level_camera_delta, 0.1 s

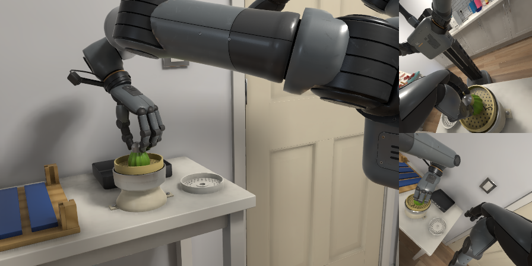R 110 31 830, 0 100 0, -57 0 82, 96, tips 17 -13 122, 29 106 123, 6 107 125, -18 107 121. L -147 207 814, 1 100 -1, -85 1 53, 23, tips 17 -28 124, 25 -68 125, 6 -66 125, -14 -66 121. Base. Camera 344, -1 22 97, 100 4 0

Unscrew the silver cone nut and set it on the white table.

R500500500 L500501500500500500483t501492497i500504498m500500499r500502500 B500500500
